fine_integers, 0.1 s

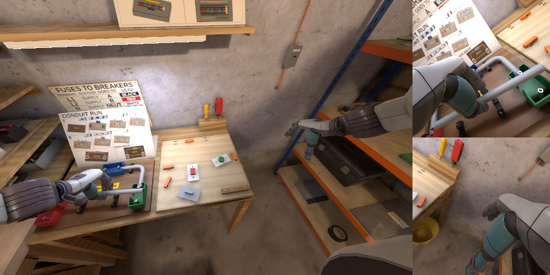R 500 -481 1064, 0 0 -100, 100 0 0, 119, tips 21 -14 152, 30 130 154, 6 130 155. L 446 379 955, 0 0 -100, -100 4 0, 13, tips 21 -38 153, 34 -72 155, 9 -72 154. Base. Head -8 45. Camera 140 -11 1526, 70 -10 -71, -14 -99 0
50026,-48053,106421,-22211,-22217,-31,11900,2126,-1355,15192,2996,12957,15361,573,13025,15452,44623,37945,95472,21695,-22690,14,1311,2141,-3833,15345,3387,-7168,15467,944,-7201,15408,0,0,0,-1360,7840

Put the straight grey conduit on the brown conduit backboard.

50046,-48062,106400,-22212,-22218,-8,11900,2125,-1353,15192,2996,12954,15362,572,13022,15453,42943,42010,95272,22625,-21685,-91,18,2529,-6986,14198,3119,-5750,14944,795,-5957,14820,-10,16,0,-1360,7840
